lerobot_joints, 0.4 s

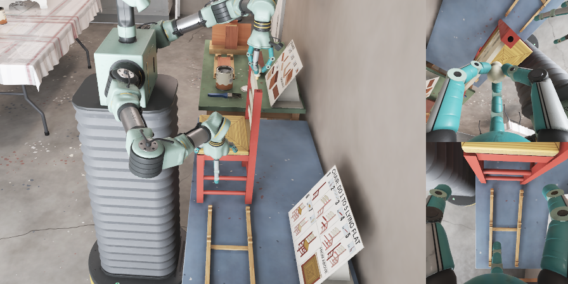R joints 70 70 -79 126 118 -78 99, 373 -236 325, 0 45 -89, 90 -39 -19, 142, tips 0 -82 146, 71 41 146, -70 41 147. L joints 114 0 -82 62 -124 139 -95, 509 -40 607, -1 1 -100, -32 -95 -1, 20, tips 0 16 146, 17 -10 146, -16 -9 146. Torso joints 495. Base. Camera 404 -1494 1244, -3 83 -56, 100 5 2
{"right_j1.pos": 70.5, "right_j2.pos": 70.4, "right_j3.pos": -79.1, "right_j4.pos": 125.8, "right_j5.pos": 118.4, "right_j6.pos": -77.6, "right_j7.pos": 98.7, "right_grip.pos": 100, "right_thumb_x.pos": 0.0, "right_thumb_y.pos": -81.8, "right_thumb_z.pos": 146.2, "right_index_x.pos": 71.0, "right_index_y.pos": 40.8, "right_index_z.pos": 146.5, "right_middle_x.pos": -70.2, "right_middle_y.pos": 40.6, "right_middle_z.pos": 146.8, "left_j1.pos": 114.1, "left_j2.pos": 0.2, "left_j3.pos": -82.3, "left_j4.pos": 61.5, "left_j5.pos": -124.5, "left_j6.pos": 138.7, "left_j7.pos": -95.5, "left_grip.pos": 14, "left_thumb_x.pos": 0.0, "left_thumb_y.pos": 16.5, "left_thumb_z.pos": 145.9, "left_index_x.pos": 16.8, "left_index_y.pos": -9.5, "left_index_z.pos": 146.5, "left_middle_x.pos": -15.9, "left_middle_y.pos": -9.5, "left_middle_z.pos": 145.9, "t1.pos": 494.6, "forward.pos": 0.0, "left.pos": 0.0, "turn_left.pos": 0.0}

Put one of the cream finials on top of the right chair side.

{"right_j1.pos": 70.6, "right_j2.pos": 70.1, "right_j3.pos": -79.2, "right_j4.pos": 125.9, "right_j5.pos": 118.4, "right_j6.pos": -77.8, "right_j7.pos": 99.2, "right_grip.pos": 100, "right_thumb_x.pos": 0.0, "right_thumb_y.pos": -81.8, "right_thumb_z.pos": 146.0, "right_index_x.pos": 70.9, "right_index_y.pos": 40.7, "right_index_z.pos": 146.5, "right_middle_x.pos": -70.3, "right_middle_y.pos": 40.4, "right_middle_z.pos": 146.6, "left_j1.pos": 113.0, "left_j2.pos": -8.5, "left_j3.pos": -83.5, "left_j4.pos": 51.0, "left_j5.pos": -124.3, "left_j6.pos": 135.3, "left_j7.pos": -95.9, "left_grip.pos": 14, "left_thumb_x.pos": 0.0, "left_thumb_y.pos": -11.5, "left_thumb_z.pos": 128.0, "left_index_x.pos": -18.2, "left_index_y.pos": 11.4, "left_index_z.pos": 116.5, "left_middle_x.pos": 17.8, "left_middle_y.pos": 9.7, "left_middle_z.pos": 118.1, "t1.pos": 494.7, "forward.pos": -0.1, "left.pos": 0.0, "turn_left.pos": 0.0}
